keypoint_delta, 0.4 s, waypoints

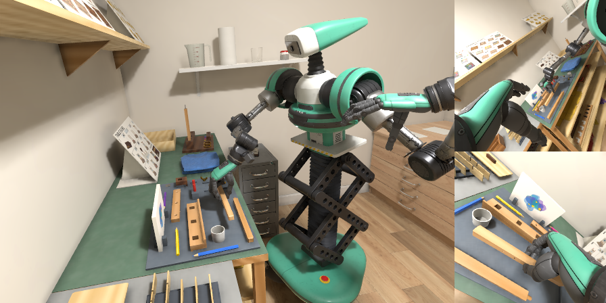R -53 484 854, 0 100 0, -98 0 -19, 12, tips 15 33 124, 23 60 126, 6 60 125, -10 42 57, -21 38 54. L 334 205 627, -43 87 24, 76 49 -43, 96, tips 15 12 123, 21 -106 124, 4 -106 125, -13 -107 122, -28 -104 102. Base. Camera 1315, -3 34 94, 100 8 0

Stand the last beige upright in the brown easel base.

R495472533490500496513500500t503525491i498487495m500489495r500500499l501500500 L500499500500500500501500500 B500500501
